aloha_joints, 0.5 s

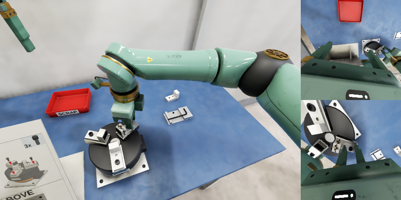R joints 94 2 -88 93 -129 112 152, 398 66 137, 0 0 -100, 99 -12 0, 24. L joints 143 55 -116 92 162 -129 80, 459 350 357, 0 0 -100, 0 -100 0, 110. Torso joints 334. Base. Camera 147 1 510, 68 1 -74, 1 -100 0
[2.498, 0.960, -2.018, 1.598, 2.823, -2.249, 1.395, 1.00, 1.644, 0.031, -1.544, 1.630, -2.255, 1.954, 2.656, 0.22, 0.334, 0.000, 0.000, 0.000]

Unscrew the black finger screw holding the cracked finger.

[2.497, 0.959, -2.018, 1.596, 2.823, -2.249, 1.394, 1.00, 1.638, 0.034, -1.541, 1.635, -2.264, 1.953, 2.693, 0.00, 0.334, 0.000, 0.000, 0.000]
